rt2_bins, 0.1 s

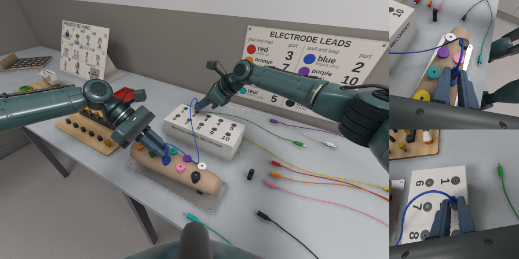R 651 -16 116, 25 64 -73, 93 -36 0, 13. L 426 88 128, -28 -71 -64, -93 36 1, 13. Base. Head 0 42. Camera 113 0 485, 74 0 -67, 0 -100 0

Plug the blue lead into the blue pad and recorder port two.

0 128 128 127 128 128 128 255 128 128 127 128 128 128 255 128 128 128 128 128
